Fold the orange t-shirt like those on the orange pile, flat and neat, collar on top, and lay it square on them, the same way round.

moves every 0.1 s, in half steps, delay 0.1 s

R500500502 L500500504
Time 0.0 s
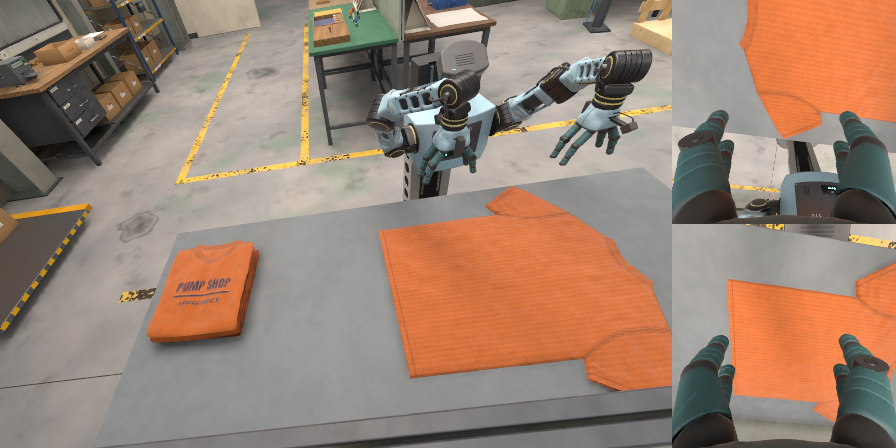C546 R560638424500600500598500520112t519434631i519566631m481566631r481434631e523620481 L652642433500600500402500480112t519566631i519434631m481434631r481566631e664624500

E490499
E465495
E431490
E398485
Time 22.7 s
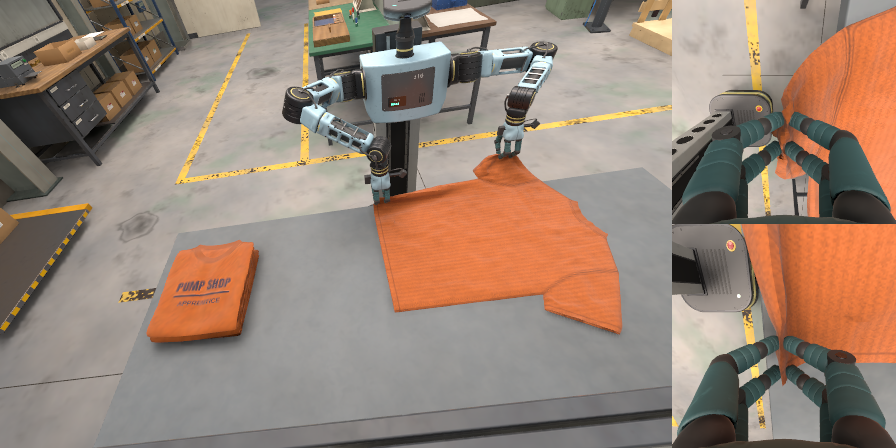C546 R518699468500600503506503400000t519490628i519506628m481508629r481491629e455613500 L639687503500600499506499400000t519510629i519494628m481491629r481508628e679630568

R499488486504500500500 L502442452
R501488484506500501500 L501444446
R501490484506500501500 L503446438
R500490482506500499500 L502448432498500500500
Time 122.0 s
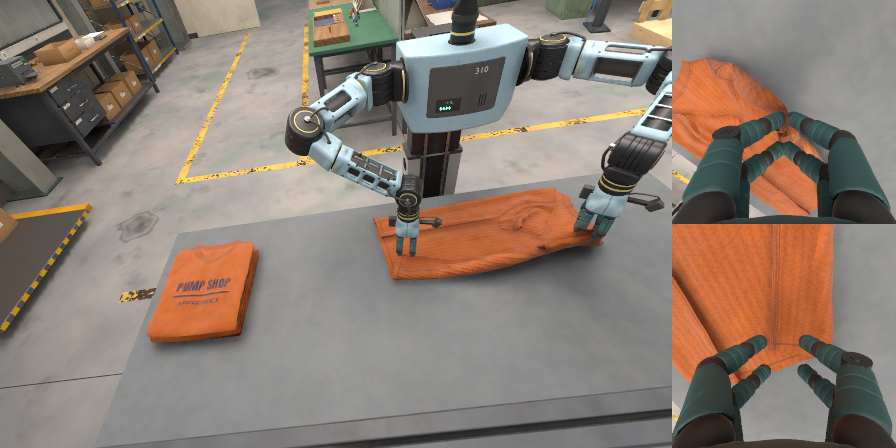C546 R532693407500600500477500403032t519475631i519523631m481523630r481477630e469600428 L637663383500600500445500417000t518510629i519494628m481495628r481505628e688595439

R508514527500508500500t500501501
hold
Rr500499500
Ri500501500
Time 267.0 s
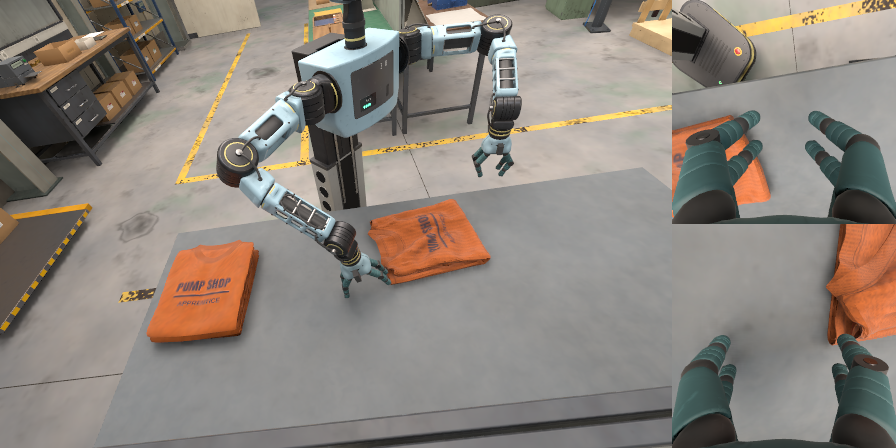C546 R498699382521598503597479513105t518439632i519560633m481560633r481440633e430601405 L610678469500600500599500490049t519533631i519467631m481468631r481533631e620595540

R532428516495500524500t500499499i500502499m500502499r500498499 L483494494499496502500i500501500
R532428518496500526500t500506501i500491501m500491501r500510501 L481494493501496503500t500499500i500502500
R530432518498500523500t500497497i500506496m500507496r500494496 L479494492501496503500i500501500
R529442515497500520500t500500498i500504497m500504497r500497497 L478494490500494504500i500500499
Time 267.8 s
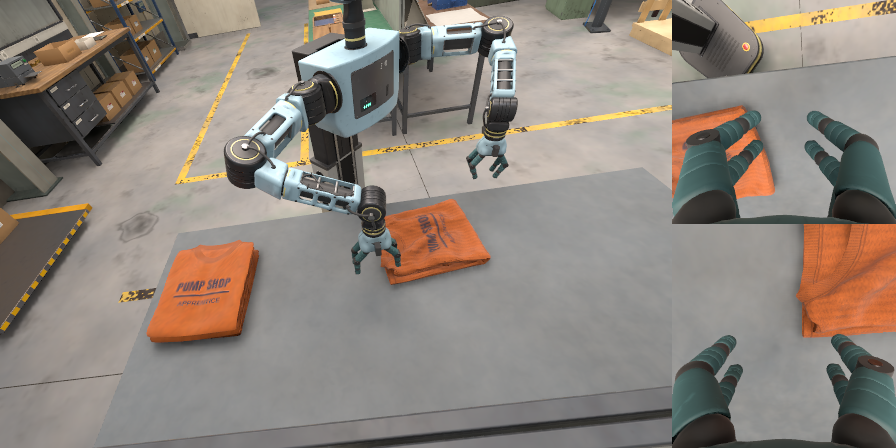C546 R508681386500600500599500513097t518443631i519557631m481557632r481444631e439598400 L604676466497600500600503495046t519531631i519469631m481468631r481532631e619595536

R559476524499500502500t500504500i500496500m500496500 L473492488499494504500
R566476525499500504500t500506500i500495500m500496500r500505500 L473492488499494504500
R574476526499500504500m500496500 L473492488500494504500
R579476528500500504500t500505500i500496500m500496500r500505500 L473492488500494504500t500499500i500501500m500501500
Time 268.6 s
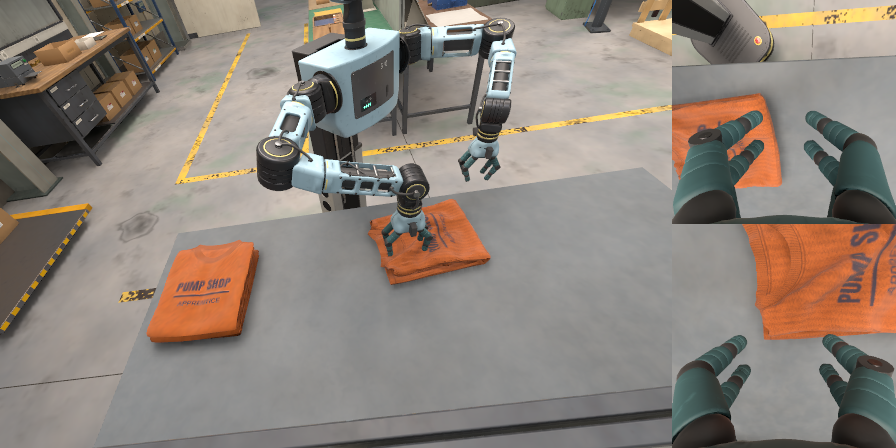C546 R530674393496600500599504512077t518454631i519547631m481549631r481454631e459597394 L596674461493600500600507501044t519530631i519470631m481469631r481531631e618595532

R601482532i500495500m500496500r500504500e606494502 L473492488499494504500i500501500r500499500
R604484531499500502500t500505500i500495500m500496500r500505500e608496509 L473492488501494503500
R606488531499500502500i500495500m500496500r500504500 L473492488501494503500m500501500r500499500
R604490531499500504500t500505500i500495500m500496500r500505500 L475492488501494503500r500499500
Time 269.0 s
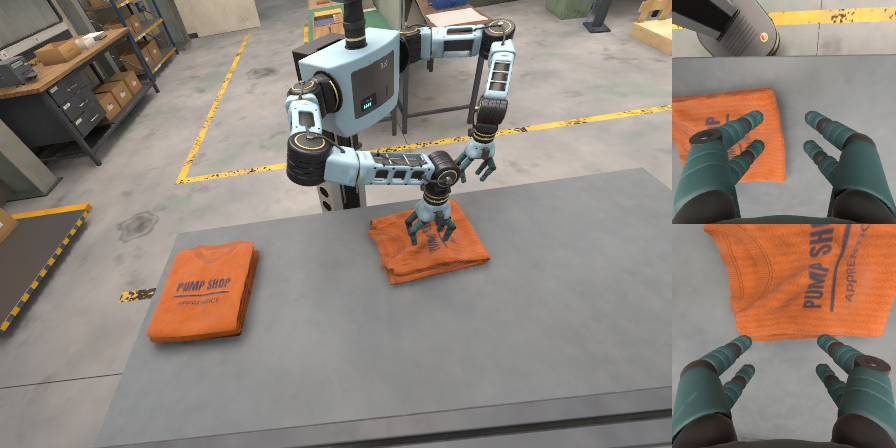C546 R548671398493600499599507512065t518460631i519541631m481544631r481459631e481595394 L591673459492600499599508505042t519529631i519471631m481470631r481530631e618595528

R605492529499500504500i500495500m500496500r500504500 L476492489499494504500
R603494528t500505500i500495500m500496500r500505500 L476494489499494504500t500499500i500501500m500501500
R601498527499500502500i500495500m500495500r500505500 L476494491r500499500
R597500526499500502500t500505500i500495500m500495500r500505500 L478494492499496502500
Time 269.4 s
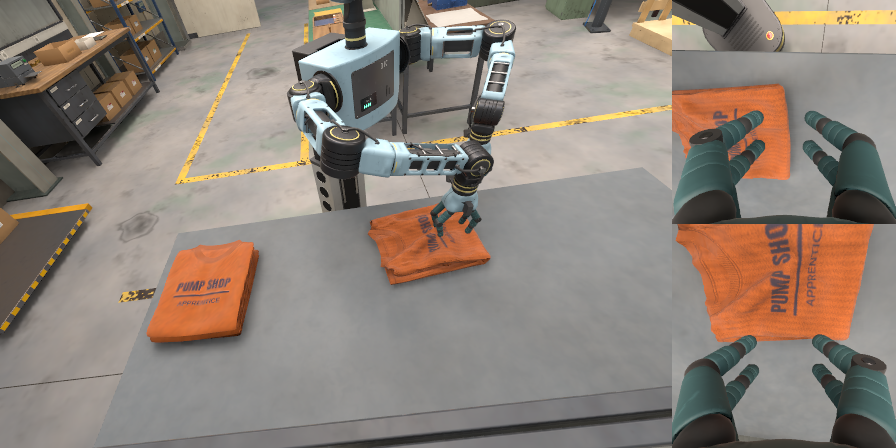C546 R565670403490600499599510512054t518465631i519536631m481539631r481464631e498597400 L587672456490599499599510509041t519529631i519471631m481471631r481530631e617595526

R590500523i500495500m500495500r500504500 L479494492499496502500m500501500r500499500
R584502521497500501500t500505500i500495500m500495500r500505500 L480494490499496502500r500499500e496494488
R575502517i500495500m500495500 L481494493499496502500
R565504516i500497500m500495500r500503500 L483494494499496502500
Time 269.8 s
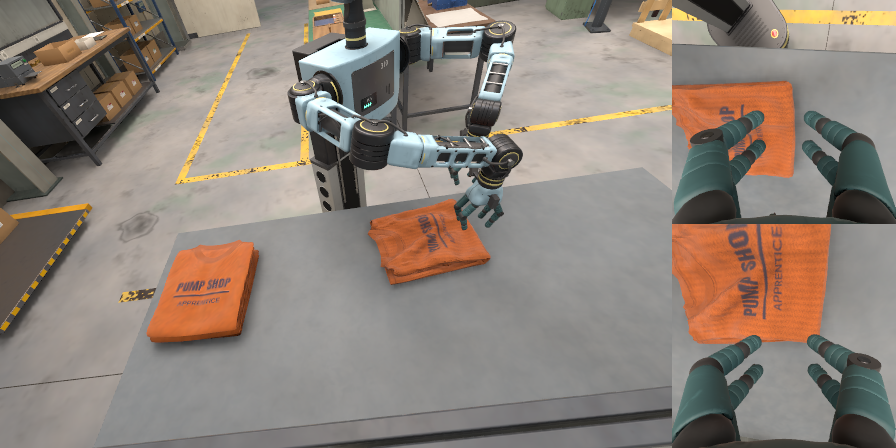C546 R581670406488599499599512512044t518471631i519531631m481534631r481469631e513600410 L584671455489599499599511511040t519528631i519472631m481471631r481529631e616594524

R541502509498500499500m500495500r500502500
R521500506t500504499i500494499m500494499r500506499
Rt501500500i500499500m500497500r500501500
Rt500499500m500499500
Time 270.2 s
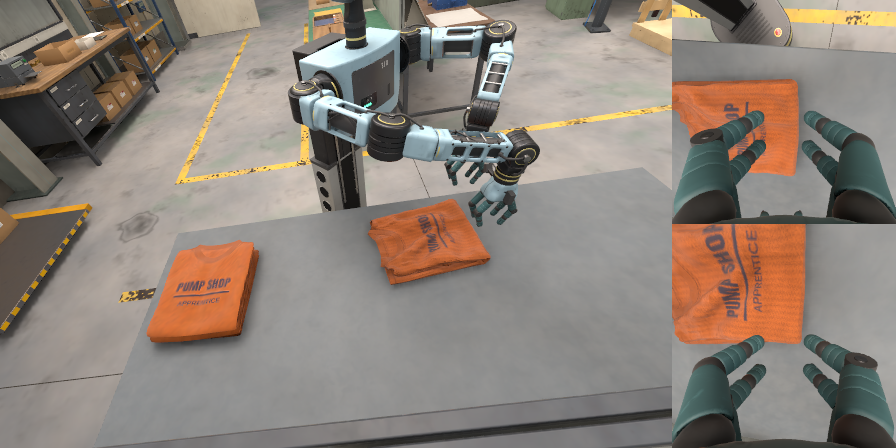C546 R588670408488599499599512512037t518474631i519527631m481528631r481473631e519601416 L582670454488599498599512512040t519528631i519472631m481471631r481529631e616594523

Ri500502500
hold
hold
hold
R494500498 L498500499
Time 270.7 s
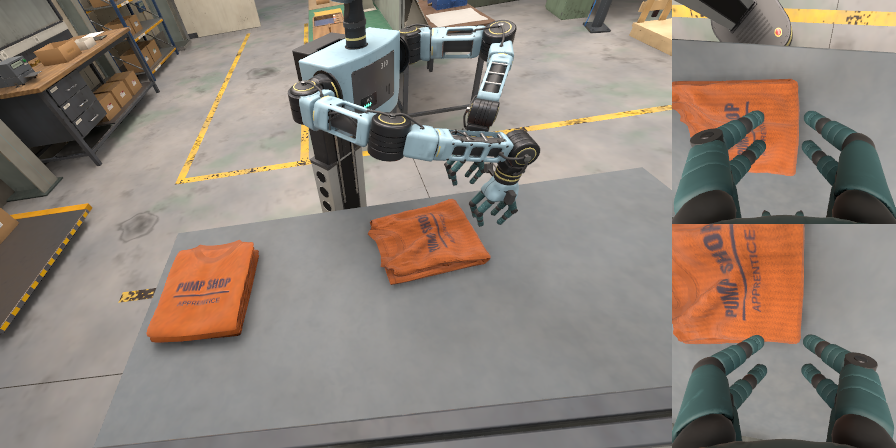C546 R588670408488599498599512512040t518472631i519528631m481528631r481472631e519601415 L582670454488599498599512512040t519528631i519472631m481471631r481529631e616594523

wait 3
L497498501
hold
hold
R497502501 L497504501
R497514501e504512506 L497516501e499518497
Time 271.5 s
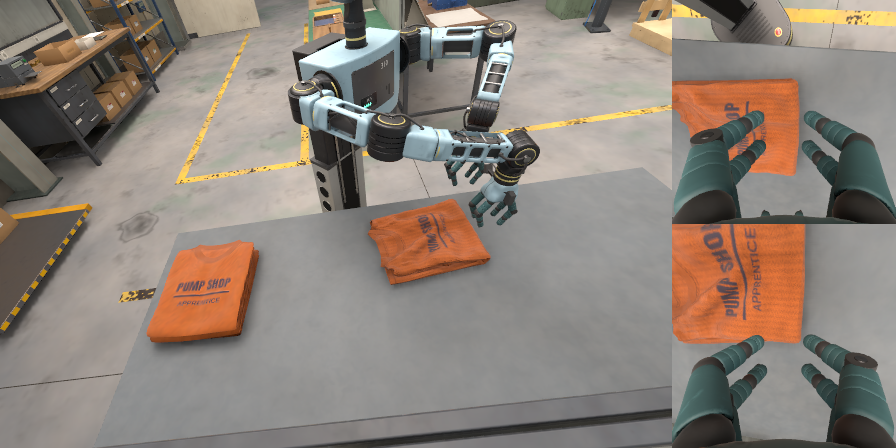C546 R588671408488599498599512512040t518472631i519528631m481528631r481472631e519601415 L582670454488599498599512512040t519528631i519472631m481471631r481529631e616594523

R497532501e506528507 L497534501e500532496
R497548501e506544507 L497548501e500546496
R497552501e507550505 L497552501e497548497
R497556503e505556504 L497556501e499556497
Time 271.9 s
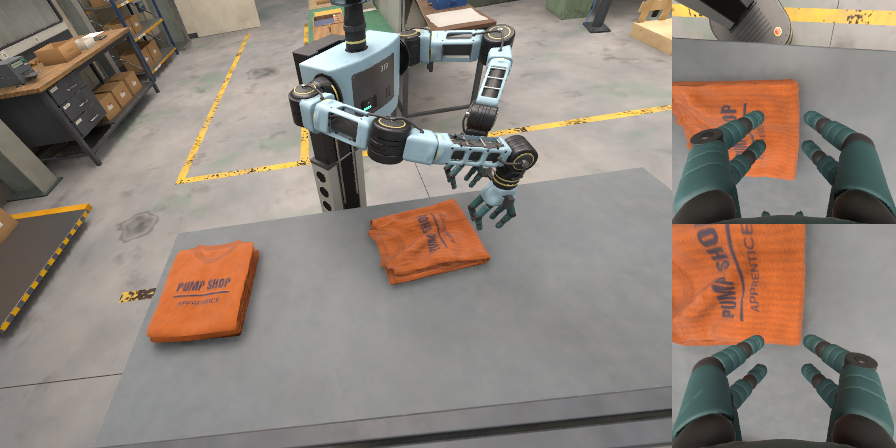C546 R588676408488599498599512512040t518472631i519528631m481528631r481472631e519607416 L582676454488599498599512512040t519528631i519472631m481471631r481529631e616600523

R495554502e503556503 L497554501e501558498
R495540502e501546503 L499542502e501546498
R496528500e503534503 L499530502e501534498
R497524501e505528504 L499524502500500500500e499526497
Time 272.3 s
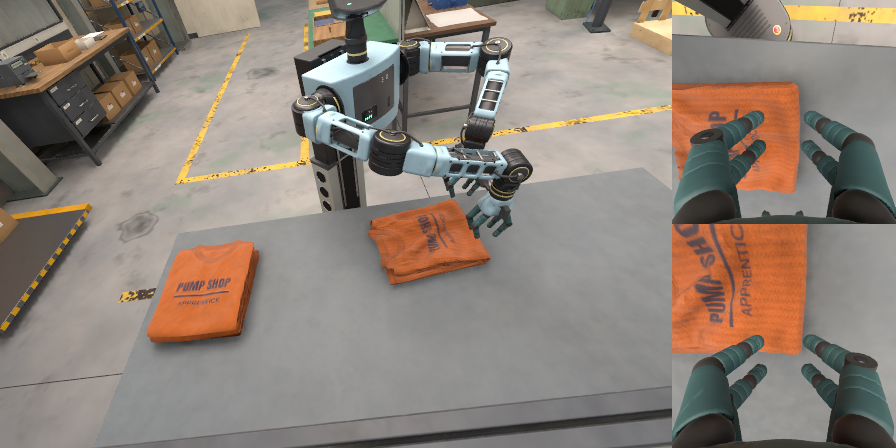C546 R588684408488599498599512512040t518472631i519528631m481528631r481472631e519613416 L582684454488599498599512512040t519528631i519472631m481472631r481529631e616607523

R497532501e505536504 L497532501e499534497
R497538501e505542504 L497538501e499540497
R497536501e503542503 L497536501e499540497
Re504532501 Le500532500
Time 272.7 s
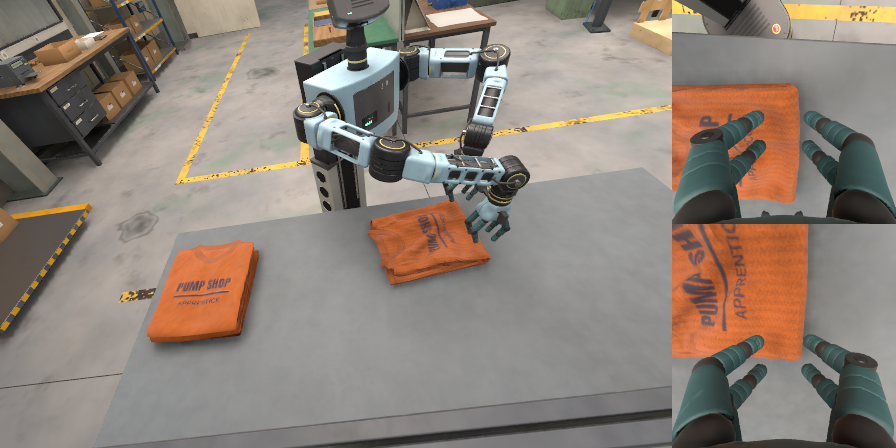C546 R588690408488599498599512512040t518472631i519528631m481528631r481472631e519620416 L582690454488599498599512512040t519528631i519472631m481472631r481529631e616613523

hold
hold
hold
hold
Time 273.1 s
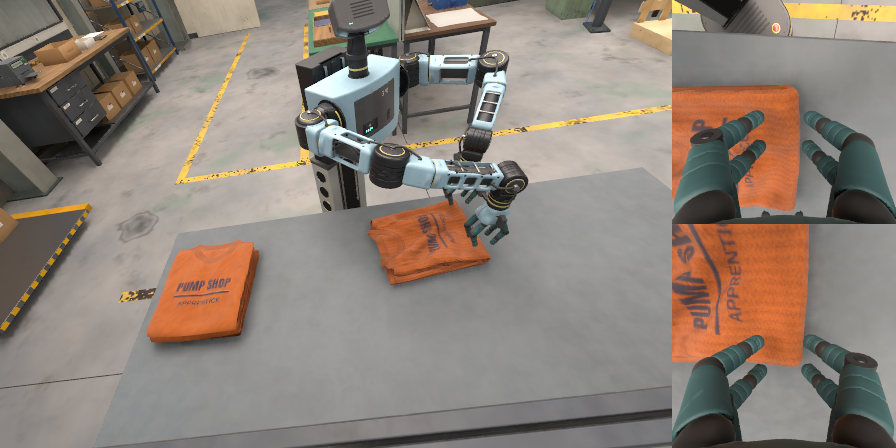C546 R588692408488599498599512512040t518472631i519528631m481528631r481472631e519622415 L582691454488599498598512512040t519528631i519472631m481472631r481529631e616615523

hold
R497506501 L498508499
R497514501 L498514499
R497522501 L497522501
R497526501 L497526501500498500500
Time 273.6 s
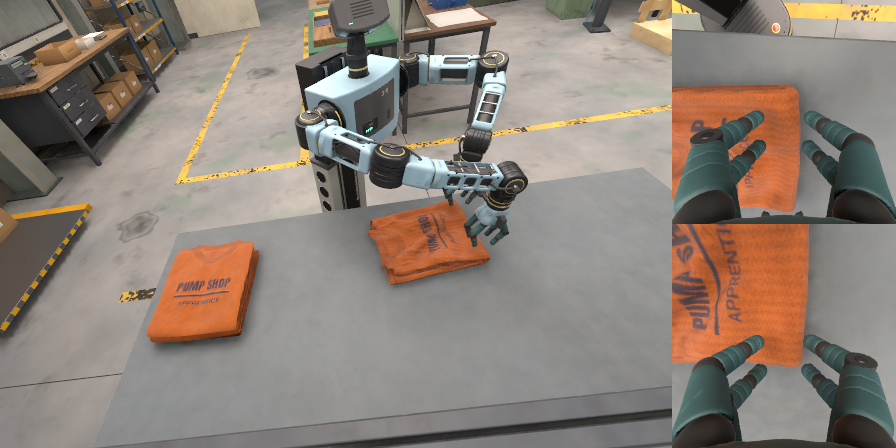C546 R588693408488599498599512512040t518472631i519528631m481528631r481472631e519623416 L582693454488599498599512512040t519528631i519472631m481472631r481529631e616616523

R497530503 L497530501
R497532503 L497534501
R499534502500500500500 L497534501500498500500
R499534502 L497536501
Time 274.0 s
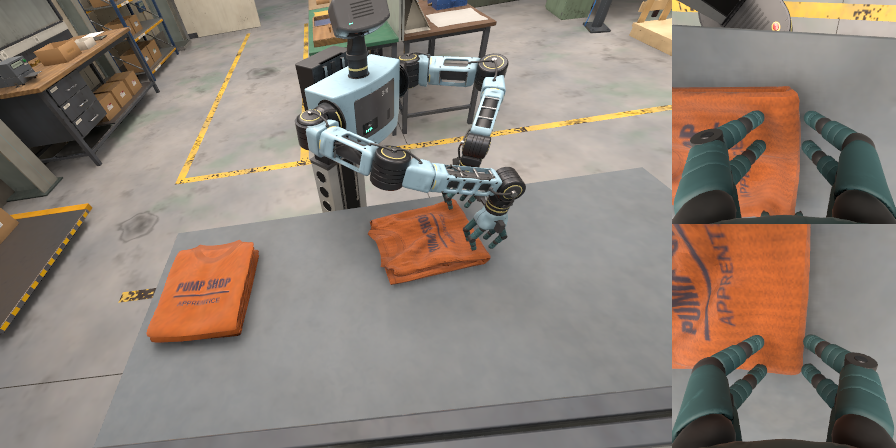C546 R588698408488599498599512512040t518472631i519528631m481528631r481472631e520626417 L582698454488599498598512513040t519528631i519472631m481472631r481529631e615619522

R499532502 L497534501500498500500
R497532503500502500500 L497532501
R497528501 L497528501500498500500
R497522501 L497522501
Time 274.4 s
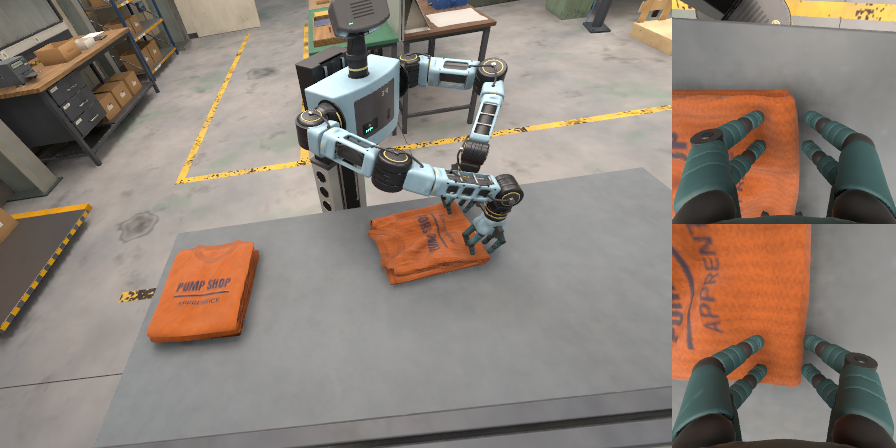C546 R588703408488599499599512512040t518472631i519528631m481528631r481472631e521628419 L582703454488599499598512514040t519528631i519472631m481472631r481529631e615621521

R497514501 L497514501
hold
hold
Rr500499500
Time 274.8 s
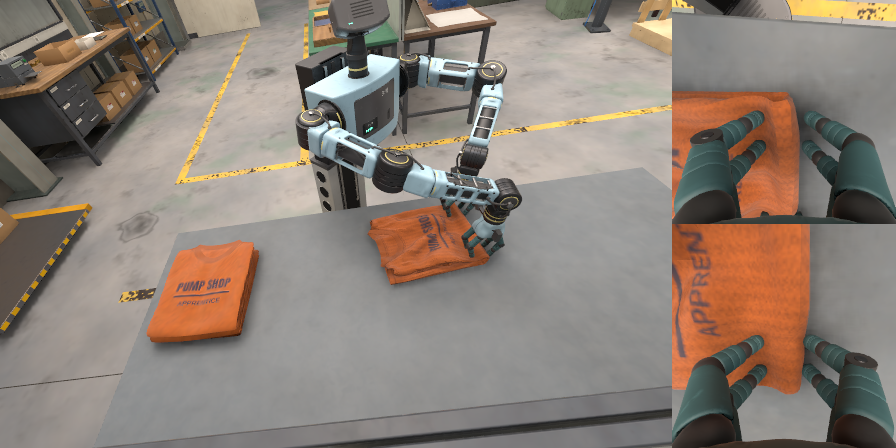C546 R588706408488599499599512511040t518472631i519528631m481528631r481473631e522630420 L582706454487599498598513515040t519528631i519472631m481472631r481529631e615623521

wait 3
Lm500501500
hold
Rt500501500i500499500m500499500r500500501 Lt500498499i500501500r500499500
R496500500t500503500i500495499m500494499r500505499 Lt500497500i500503500m500504500r500497500
Rt500509498i500486497m500485496r500514497 L496502500t500493498i500510498m500510498r500490498
R494500500t500517495i500475491m500474491r500525491 Lt500497499i500506499m500506499r500494499
R494500500t500522493i500469487m500470487r500531487 L494502500t500489497i500517495m500517495r500484495
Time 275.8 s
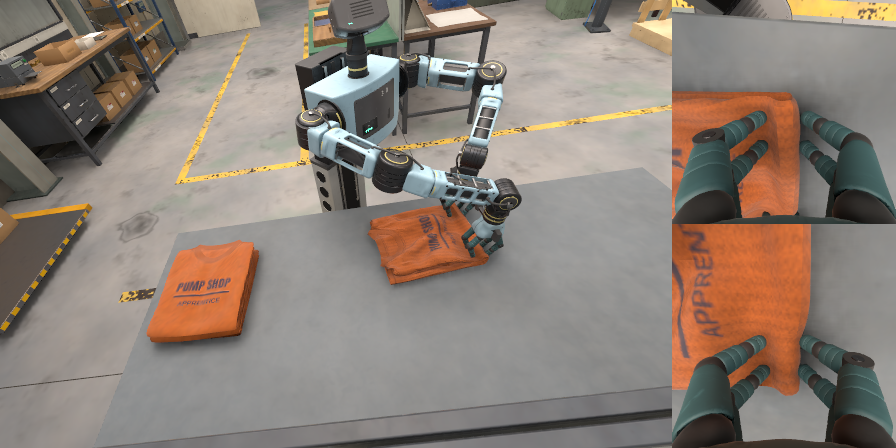C546 R588706408488599499599512511021t518480629i519516628m481516628r481482629e521630420 L581706454487599498598513515030t519523630i519477630m481477630r481522630e615623520

R492502499t500518494i500475489m500475489r500526488 Lt500498501i500504500m500504500r500496500
Rt500509498i500489497m500488496r500515495 L494500500t500491498i500514496m500515496r500486496
R491500501t500505499i500496500m500492498r500510497 Lt500484494i500523490m500524490r500477490
Rt500503500i500499501m500496500r500506499 L494500500i500524489m500524489
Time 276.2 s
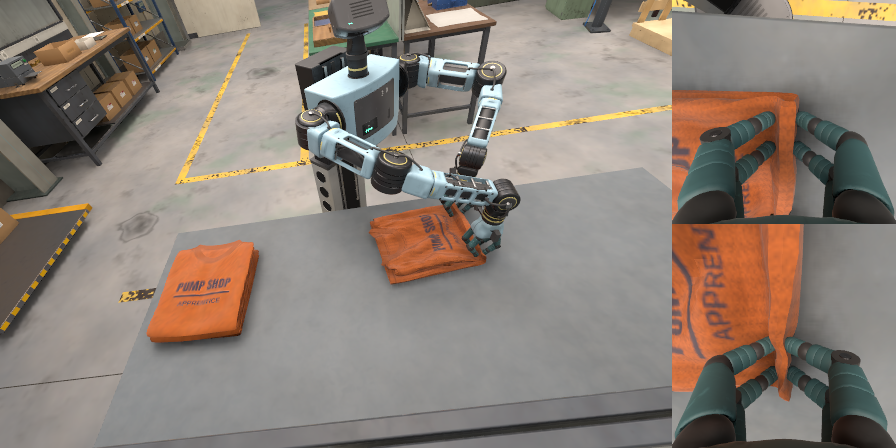C546 R587706408488599499599512511004t518487628i519507626m481509627r481489628e520630419 L581706454487599498598513515009t519514628i519489627m481488628r481511627e614623520

R492500499t500503500i500499501 L493502502t500487495i500519491m500521490r500481491
R492502499t500502500i500500501m500497500r500505499 L494504500t500492498i500515494m500516493r500486494
R492502499t500507498i500492497m500490496r500511496 Lt500490497i500518492m500519491r500483493
R492502499 L494504500
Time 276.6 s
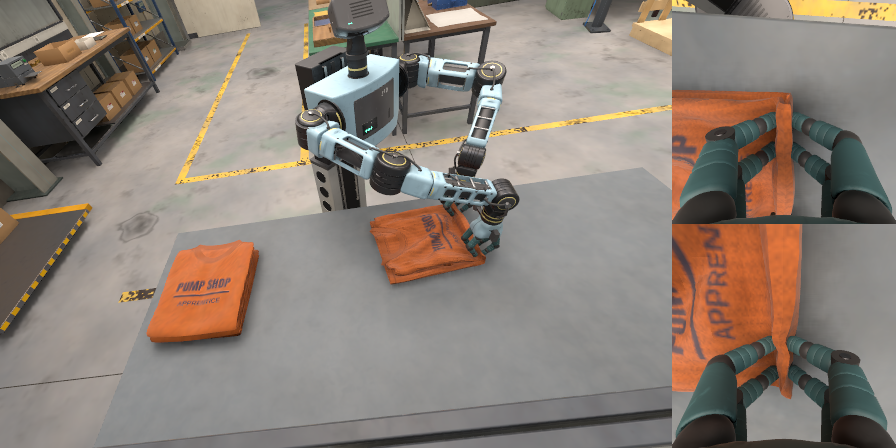C546 R586706408488599499599512511006t518487629i519509628m481510629r481489629e520629418 L580706453487599498598513515005t519511628i519489628m481489628r481510627e614623520

R492502499t500512495i500483492m500481491r500519491 L493504502t500485493i500525486m500526486r500476487
R490502498t500513495i500482492m500480490r500521490 L491504501i500526485
Rt500517492i500477487m500474485r500527485 Lt500484492i500527484m500528484r500475485
R490502498t500518491i500475485m500472483r500529483 L492504499r500474485
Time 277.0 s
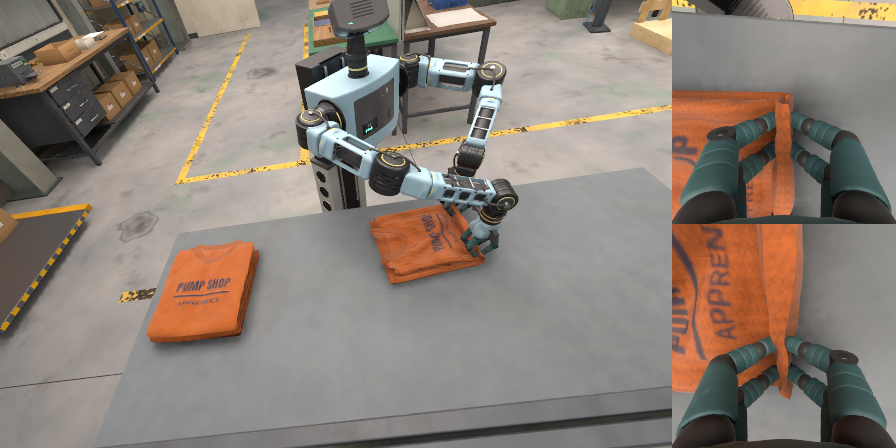C546 R585706408488599499599512511002t518489629i519507628m481509628r481489629e519629417 L579705453488599498598513515005t519510628i519490628m481489629r481509627e614623520

Rt500518491i500475484r500529482 L492504499i500527484m500528483
R490502498 L491504501
R490502498i500475484 L491504501
R490502498t500518491 L491504501t500483492
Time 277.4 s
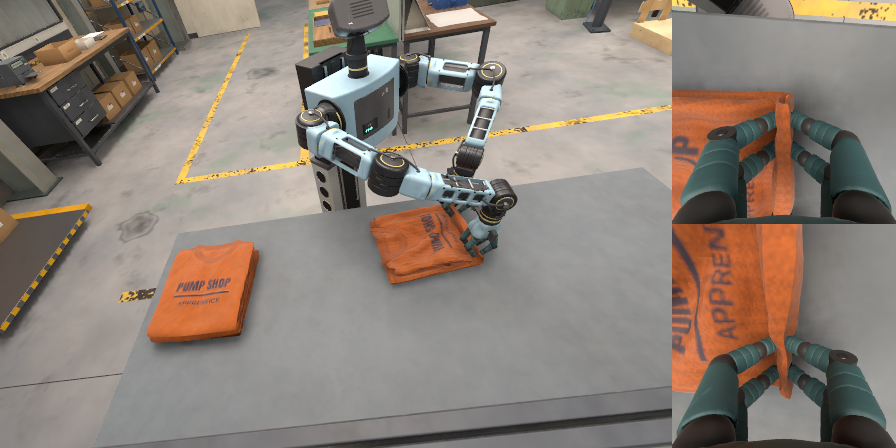C546 R585706408488599499599512511002t518489629i519507627m481509629r481490629e518629416 L579705453488599498598513515004t519511628i519490628m481490629r481509628e614623519

hold
hold
hold
Li500528483
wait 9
R494496500 L496498500501500498500
R494488500 L496490500
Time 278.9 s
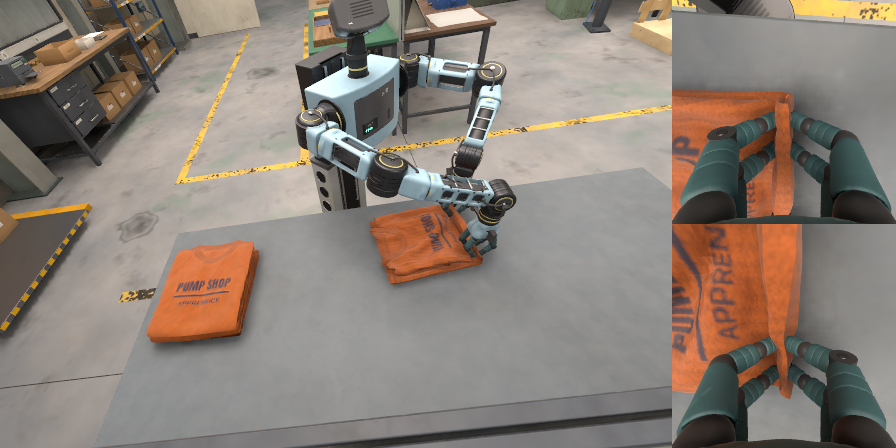C546 R584706407488599499599512511002t518489629i519507627m481509629r481490629e517629415 L578705453488599498598513515004t519510628i519490628m481490629r481509628e614623519

R492480499501500498500 L494482500
R489472500m500471482 L491474501501500498500r500473484
R487468500e489478483 L489468500
R487464501501500498500r500530482e487476482 L487466500
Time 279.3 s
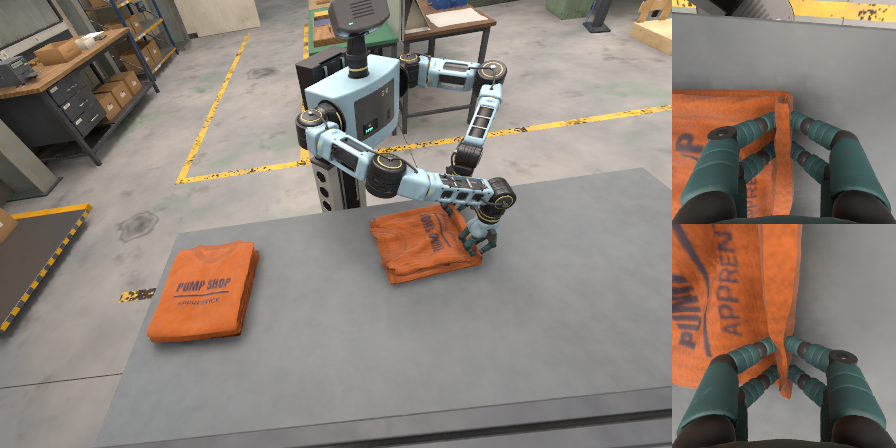C546 R583703407488599499599512511002t518489629i519507627m481509629r481490629e516627413 L577703453488599499598512515004t519510628i519490628m481489629r481509628e614622519

R485462499e483472483 L487464500501500498500
R483460500501500496500 L484460498
R480458497i500474484r500530481 L481458499501502496500
R477458500501502496500t500519491 L479458499
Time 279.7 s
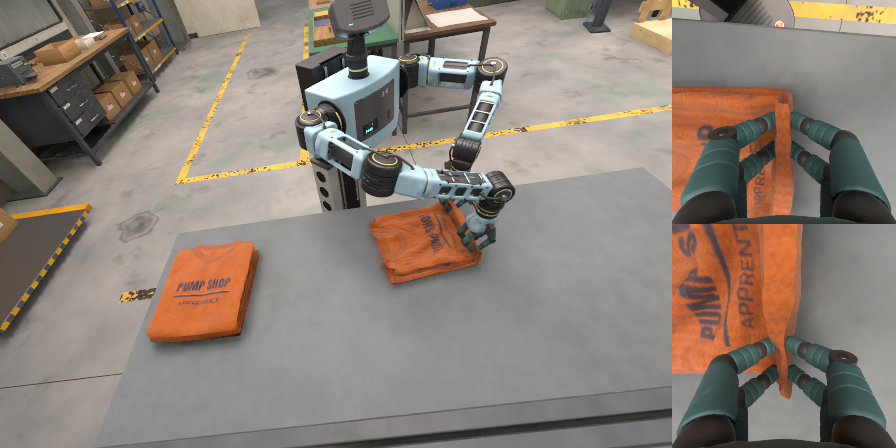C546 R581697407490600499599510511002t518489629i519507627m481509629r481490629e511622408 L575697453490599499598511515004t519510628i519490628m481489629r481509628e614618518

R473456498 L477456500500502496500e492470486
R471454498501502498500 L475454499e492468486
R469452497501502498500t500519490 L472452500500502496500e493472489
R467450498501502498500 L468450499e492476486
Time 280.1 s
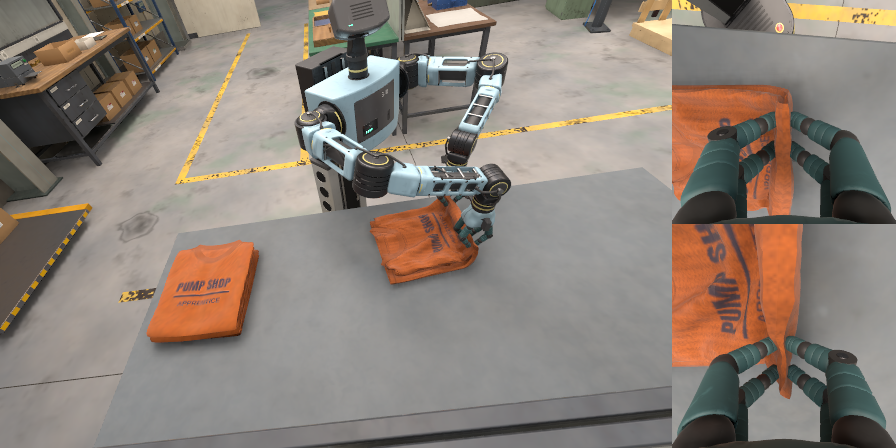C546 R577690406492600499599508510002t518489629i519507628m481509629r481490629e506618404 L572690452492600499599508514004t519510628i519490628m481489629r481509628e613613517

R465452497501502496500 L467452498501502496500
R465454497 L468454499
R473466498501502498500 L477466500501502498500
L487482501
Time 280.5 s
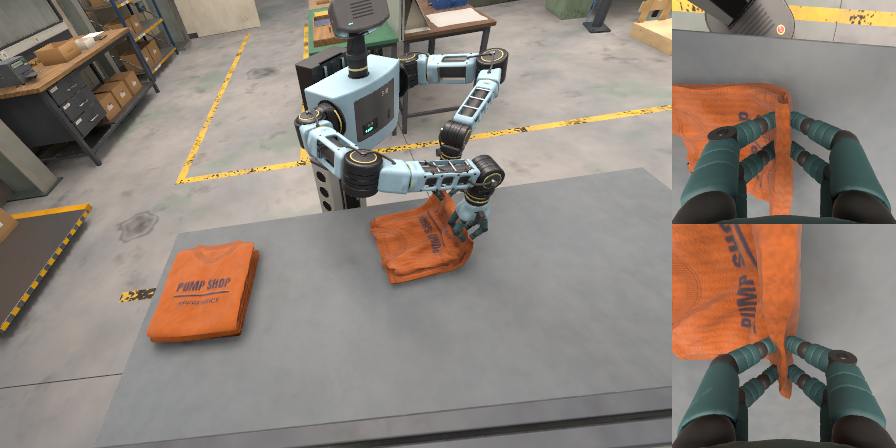C546 R572682406494600500599506509002t518489629i519507628m481509629r481490629e499614400 L567682452494600499599506513004t519510628i519490628m481489629r481509628e612609514

hold
hold
hold
hold
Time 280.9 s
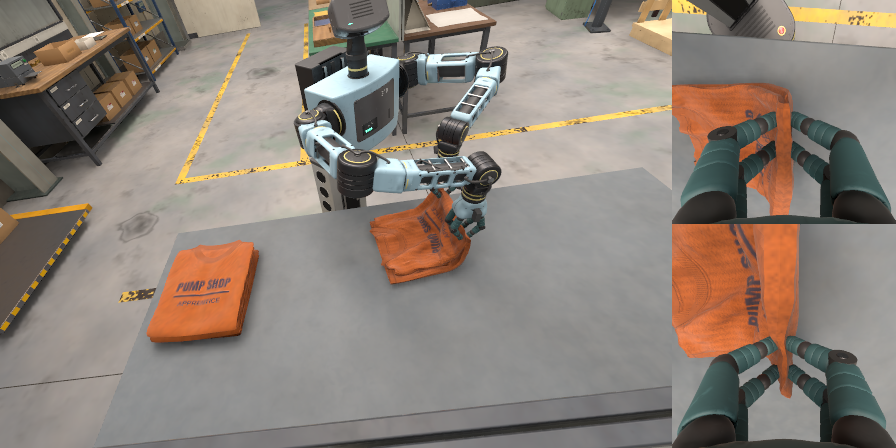C546 R571680406494600500599506509002t518489629i519507628m481509629r481490629e499613400 L566681452494600499599506513004t519510628i519490628m481489629r481509628e611609514

R485482501 L487484501501502498500
R470468499499502497500 L475468499
R458454497 L465454497499504497500
R454452498501504496500 L460450498500504496500
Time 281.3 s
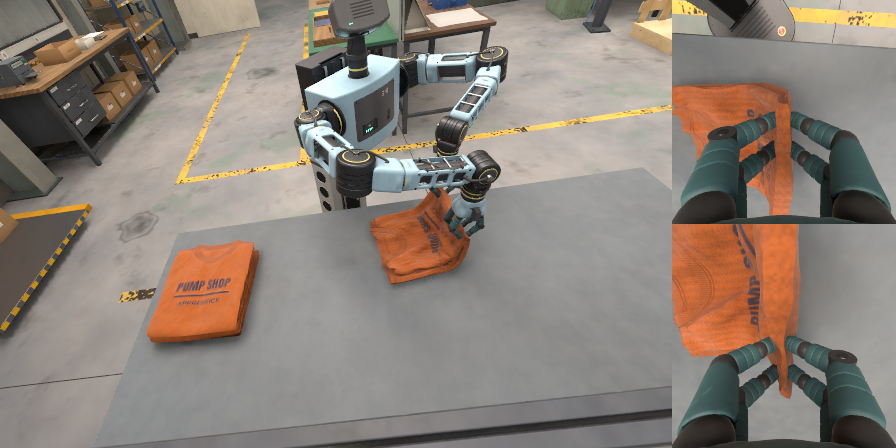C546 R569679405494600500599506508002t518489629i519507628m481509629r481490629e497612399 L565679452494600500599506512004t519510628i519490628m481489629r481509628e611608513

R454452498501504496500 L458452499
R454452498 L460452500501504496500
R454454498501504498500 L458454499501504498500
R454454498501504498500r500530481 L460456498501504498500
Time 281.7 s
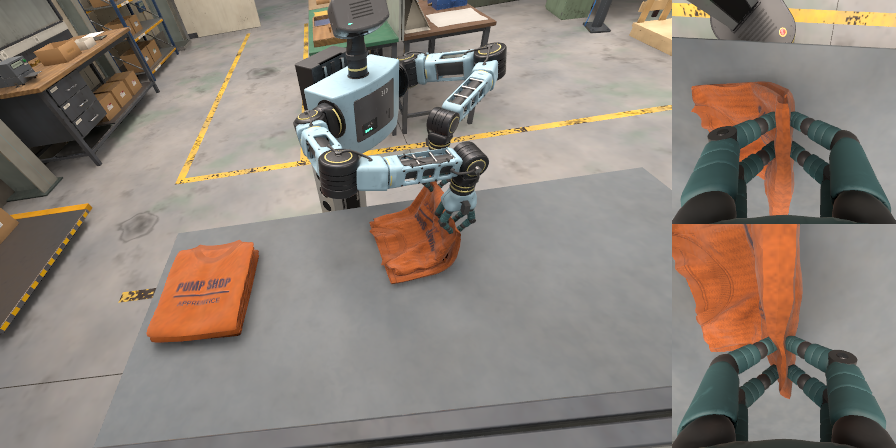C546 R562671405497600500600503506002t518489629i519507628m481509629r481490629e488609396 L558671451496600500599504510004t519510628i519490628m481490629r481509628e608604510

R451456499501504498500 L460458498501504498500
R454458498501504498500 L460458498501504498500
R456460498501504498500e456484496 L461460500501504498500
R458462499501504498500e456482498 L461462500499504497500
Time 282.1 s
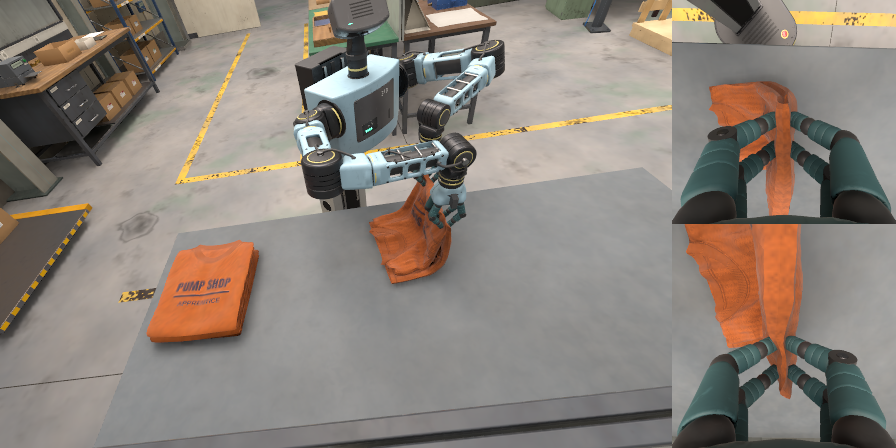C546 R554663404498600501600501504002t518489629i519507628m481509629r481490629e477606395 L551663450498600500600502508004t519510628i519490628m481490629r481509628e604600505

R460464500500504500500 L466466500499504497500
R461466500500504500500 L468466501
R466472500500504500500 L470470499501504498500
R470476499 L474474501
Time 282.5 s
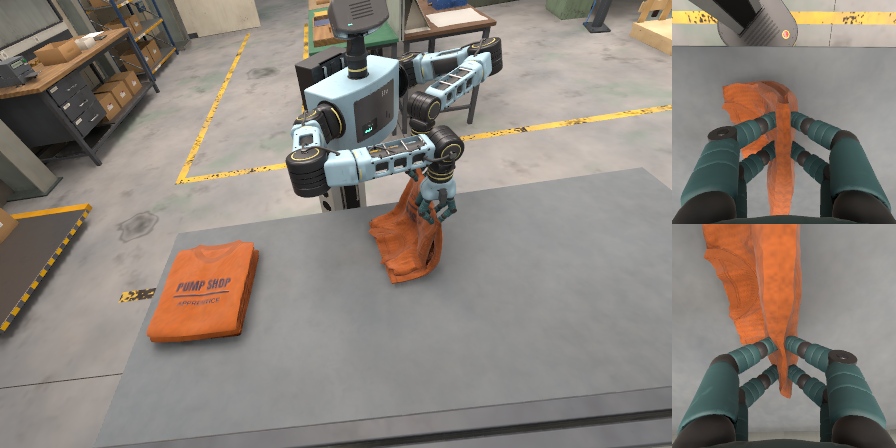C546 R548658403499600501600501502002t518489629i519507628m481509629r481490629e472604395 L546658450499600500600501506004t519510628i519490628m481490629r481509628e601598503

R478484500 L482484502
R489490502 L490492503
hold
hold
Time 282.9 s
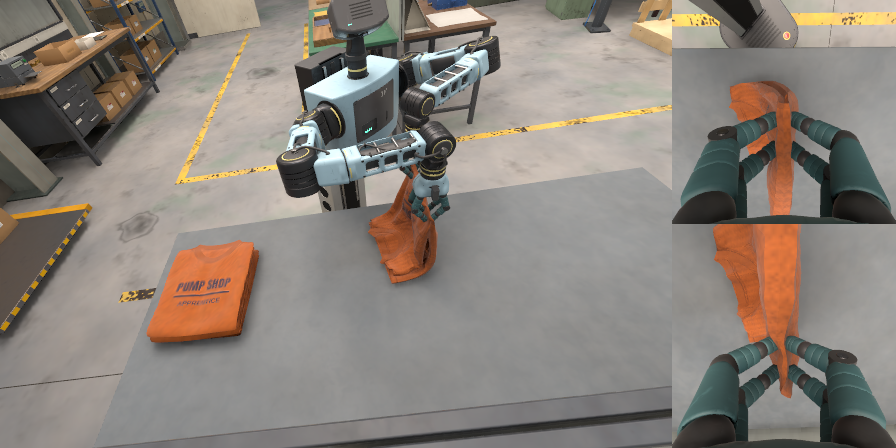C546 R544655403500600501600500501002t518489629i519507628m481509629r481490629e468604395 L542655449500600500600500505004t519510628i519490628m481490629r481509628e599596501

hold
hold
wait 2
R500498504 L500498504
R502498505
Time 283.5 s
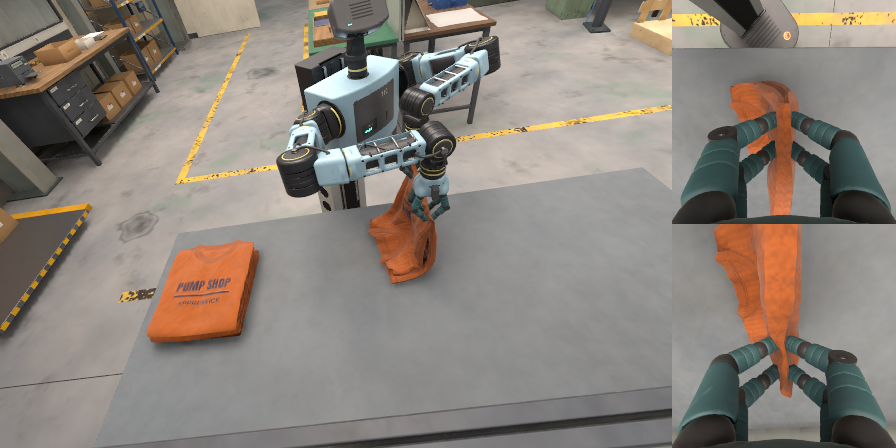C546 R544655403499600501600501501002t518489629i519507628m481509629r481490629e468604395 L542655449500600500600500505004t519510628i519490628m481490629r481509628e599596501

hold
hold
hold
R499498502
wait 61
R500496504 L501496503
R500488504e500490500 L501488503e499486502
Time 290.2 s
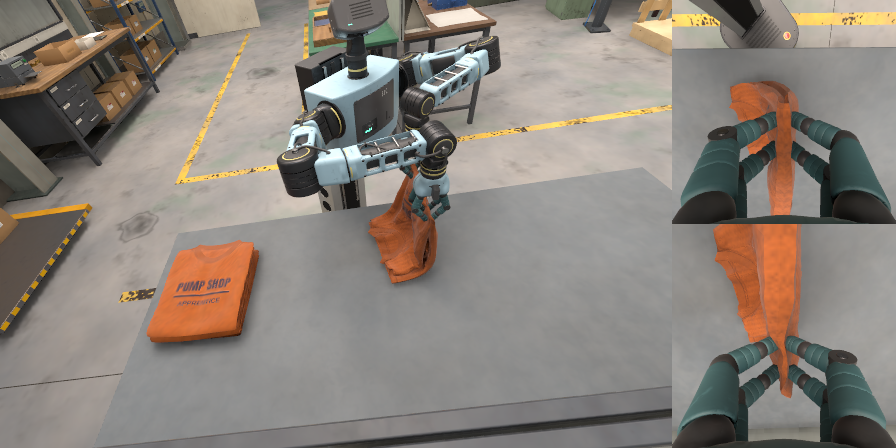C546 R544655403499600501600501501002t518489629i519507628m481509629r481490629e468604395 L542655450500600500600500505004t519510628i519490628m481490629r481509628e599596501

R501474503e500476500 L501474503e499472502
R499460502e500462500 L500460504e500458500
R499446502e500450500 L499448504e500448500
R499434504e500444500 L499436504e500442500
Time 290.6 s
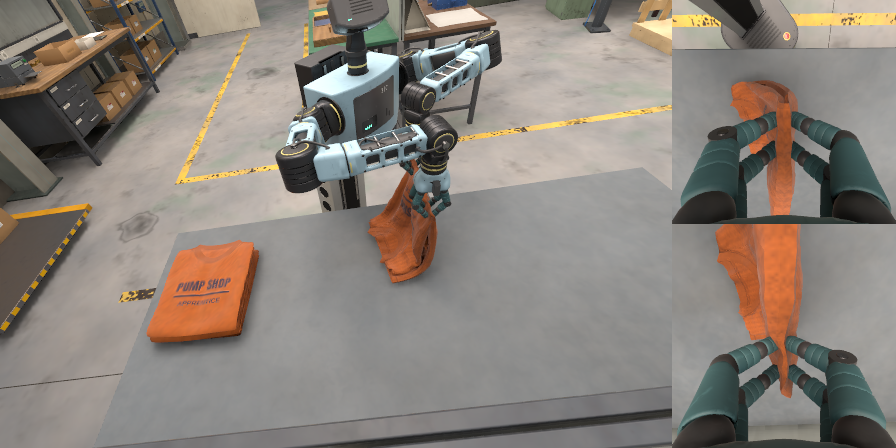C546 R544651403499600501600501501002t518489629i519507628m481509629r481490629e468601395 L543651450500600500600500505004t519510628i519490628m481490629r481509628e599592502

R500430504e502440501 L499430504e500440500
R500434504e502440501 L500434504e500440500
R501436503e502440501 L500436504e500442500
R499442502e500444500 L501442503e500444500
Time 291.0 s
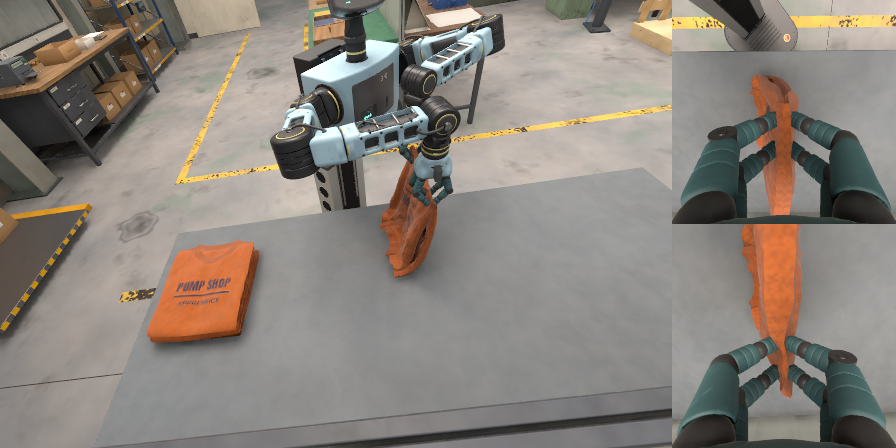C546 R544640403499600501600501501002t518489629i519507628m481509629r481490629e468591395 L543640450500600500600500505004t519510628i519490628m481490629r481509628e598583502

R499442502e500444500 L499442502e500446500
R499446504e500446500 L499446502e500448500
R500448504e500448500 L499448504e500450500
R500450504e500452500 L500450504e500452500
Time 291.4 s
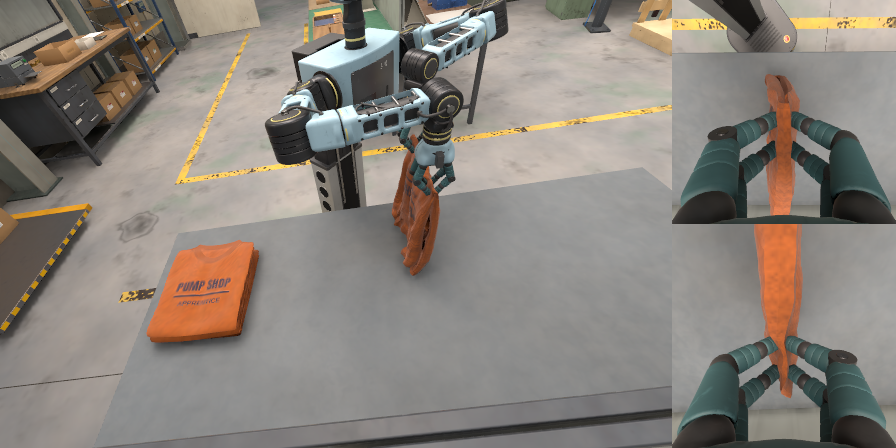C546 R544630403499600501600501501002t518489629i519507628m481509629r481490629e468580395 L542630449500600500600500505004t519510628i519490628m481490629r481509628e598571502

R500452504e501454498 L500452504e502454501
R499446502e500450500 L500446504e500450500
R499448502e500450500 L500448504e501450498
R499444502e500446500 L499444504e500446500
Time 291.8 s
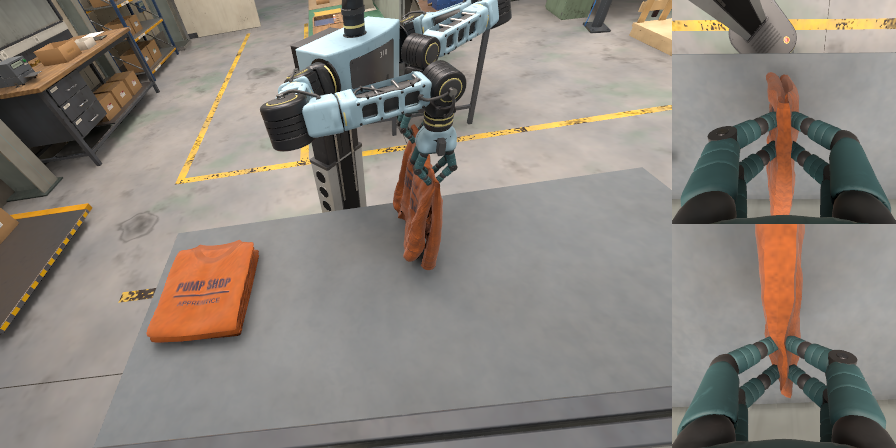C546 R544622403499600501600501501002t518489629i519507628m481509629r481490629e468572395 L543622450500600500600500505004t519510628i519490628m481490629r481509628e598563502

R500446504e500448500 L499446504e501448498
R500444504e502446501 L499444502e500446500
R500448504e502448501 L501448503e500450500
R500452504e500452500 L501454503e500454500
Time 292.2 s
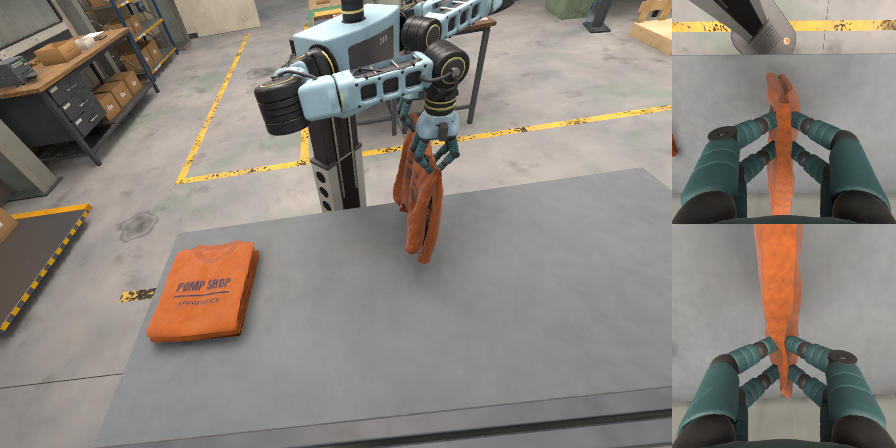C546 R544613403499600501600501501002t518489629i519507628m481509629r481490629e468563395 L542613449500600500600500505004t519510628i519490628m481490629r481509628e598554502

R499464504e501458498 L500464504e503460499
R499476504e501472498
hold
hold
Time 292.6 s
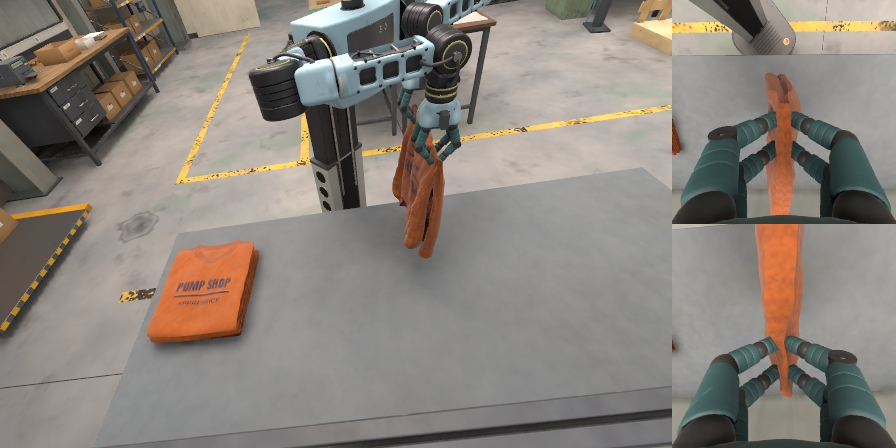C546 R544609403499600501600501501002t518489629i519507628m481509629r481490629e468558395 L543609450500600500600500505004t519510628i519490628m481490629r481509628e599549501

hold
R501498503
hold
hold
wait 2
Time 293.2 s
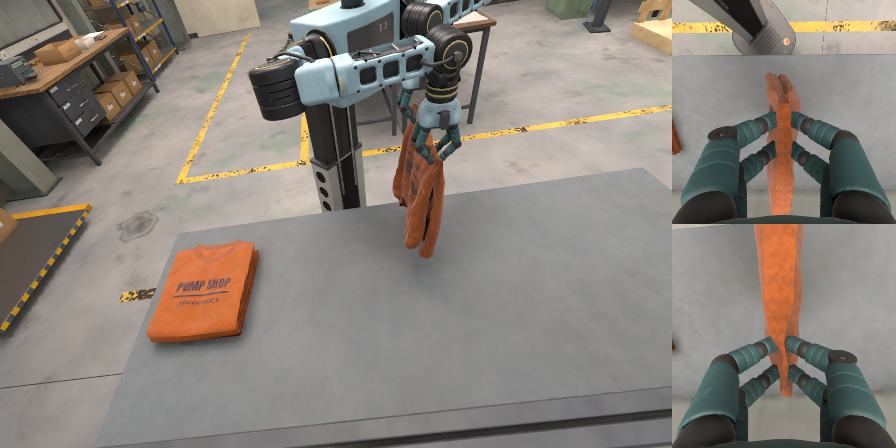C546 R544609403499600501600501501002t518489629i519507628m481509629r481490629e468558395 L543609450500600500600500505004t519510628i519490628m481490629r481509628e599549501

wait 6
R499496504
Re500504500 Le499504502
L500496504
Re502512501 Le499512502
R500496504e504516501 Le499516504
